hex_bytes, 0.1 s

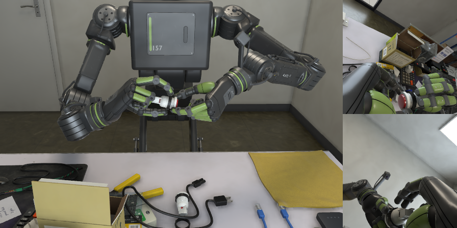R -13 265 647, 97 23 3, 23 -97 -7, 41, tips 15 19 124, 23 75 125, 6 75 125, -10 41 58, -22 41 52. L 15 271 645, -96 24 16, 7 -34 94, 15, tips 16 -27 125, 16 -67 125, 7 -45 63, -10 -43 56, -22 -42 51. Camera 499, 0 42 91, 100 -1 0

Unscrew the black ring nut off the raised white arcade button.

8068097FD80A808A0A8E180080080080080080080D7F38008018017F380080080081380E8008E77E99DAFF4800800800800800800800800800800800800800800800
